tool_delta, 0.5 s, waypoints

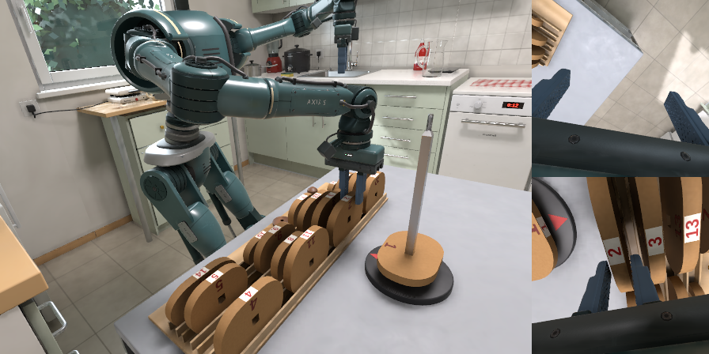R 167 326 582, 0 100 0, -77 0 64, 24. L 238 90 1001, 0 100 0, 28 0 96, 110. Base. Camera 433, -3 41 91, 100 8 0

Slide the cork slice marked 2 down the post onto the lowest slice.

R500500501500500500476 L500500500 B500500500
